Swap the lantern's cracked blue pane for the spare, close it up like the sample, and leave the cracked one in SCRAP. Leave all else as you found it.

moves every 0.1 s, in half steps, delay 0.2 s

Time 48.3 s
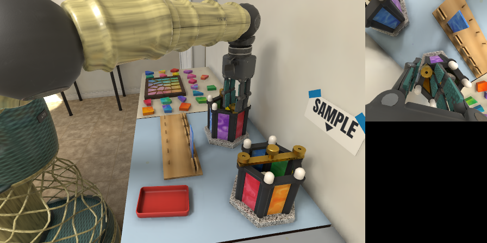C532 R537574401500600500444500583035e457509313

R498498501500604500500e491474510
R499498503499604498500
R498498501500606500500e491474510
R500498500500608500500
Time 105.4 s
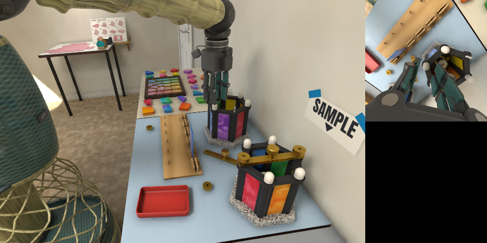C532 R522570407500600500579500561036e447488317

hold
R500516500
R498534501
R499542503
R499538503
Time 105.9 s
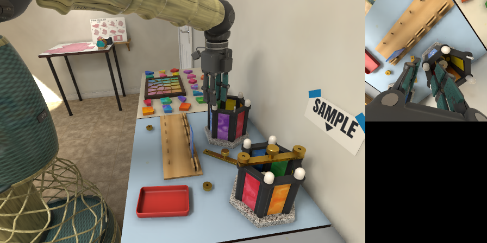C532 R522573407500600500579500561036e448489317

R498522501
hold
R500500500500502500500
R500502500500502500471
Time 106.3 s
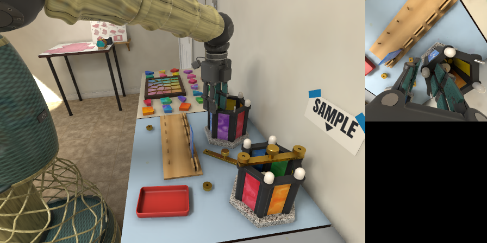C532 R522578408500600500579500561036e449491317

hold
hold
hold
R501500502
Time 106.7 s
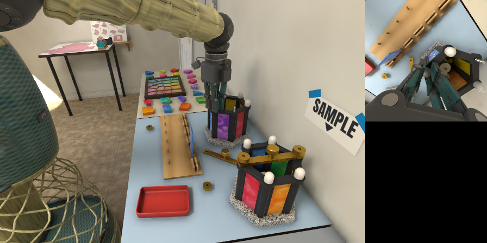C532 R522579408500600500580500561014e449491317

hold
hold
R501500502502500506500e508514492
R502500499504500509500
R502498499505500511500
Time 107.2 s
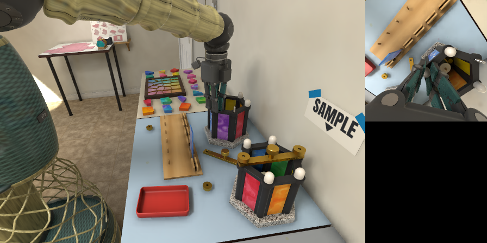C532 R522579408499600500579501561013e449492317

R502500499503500507500
R501496502498500496500
R499494503495500487500
R498494501495500489500
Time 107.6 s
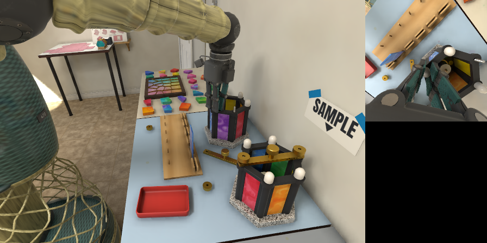C532 R522578407497600501579502561013e450493317

hold
hold
hold
R501488502
